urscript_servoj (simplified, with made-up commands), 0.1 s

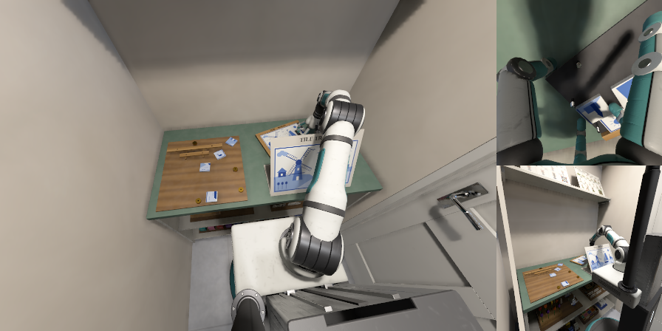R joints 26 61 59 3 62 -45, 685 -293 29, -1 5 -100, 95 30 1, 116, tips 0 -65 146, 112 -36 130, 34 57 146, -35 56 146, -113 -36 129. Torso joints 644. Base. Head -8 56. Camera 14 176 778, 55 -8 -83, -13 -99 0
servoj([0.4559, 1.0591, 1.0343, 0.0500, 1.0800, -0.7877])
rq_move(68)
set_thumb([0.000, -0.065, 0.146])
set_index([0.112, -0.036, 0.130])
set_middle([0.034, 0.057, 0.146])
set_ring([-0.035, 0.056, 0.146])
set_little([-0.113, -0.036, 0.129])
set_torso([0.644])
set_base([0.000, 0.000, 0.0000])
set_head([-0.1347, 0.9767])

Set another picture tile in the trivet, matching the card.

servoj([0.4838, 1.0999, 0.9555, 0.1176, 1.1929, -0.8402])
rq_move(69)
set_index([0.113, -0.036, 0.129])
set_middle([0.038, 0.054, 0.146])
set_ring([-0.038, 0.054, 0.146])
set_base([0.000, 0.000, 0.0003])
set_head([-0.1363, 0.9767])
